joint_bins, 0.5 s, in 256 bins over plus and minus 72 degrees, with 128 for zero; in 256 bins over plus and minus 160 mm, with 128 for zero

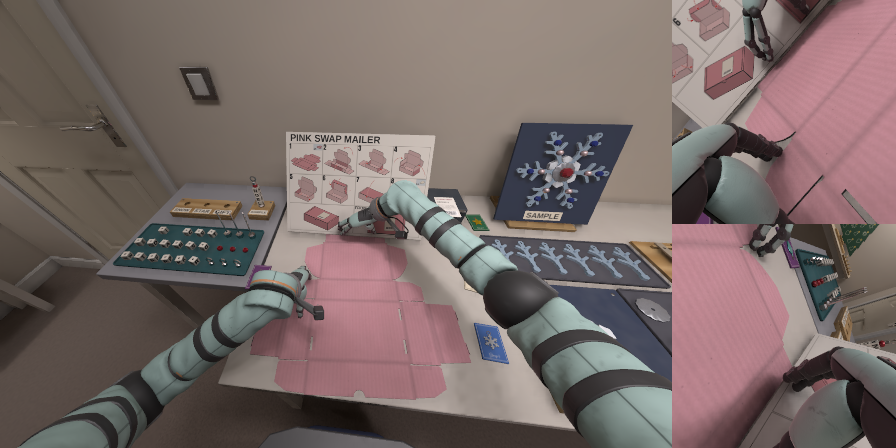R joints 72 19 -40 51 96 -71 -54, 652 0 31, 34 3 -94, -9 100 0, 81, tips 13 -11 103, 18 88 105, 3 90 106. L joints 29 29 -34 127 49 -120 90, 442 127 11, -1 0 -100, -100 0 1, 81, tips 14 10 103, 17 -91 103, 3 -98 104. Torso joints 193. Base. Camera 181 9 534, 70 8 -71, 10 -99 -2

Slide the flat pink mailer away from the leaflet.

128 128 128 128 128 128 128 255 128 128 128 128 128 128 128 128 128 123 129 127 135 127 125 129 241 127 128 127 129 129 129 128 134 129 128 128 128 128
